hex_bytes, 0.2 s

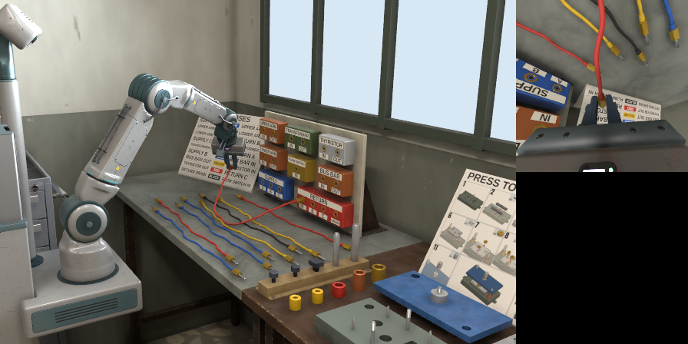R -92 482 1927, 8 85 53, -99 0 16, 14. Base. Camera 611, 0 25 97, 100 0 0

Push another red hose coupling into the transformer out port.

8C66D960E8D680B948FFF800800800
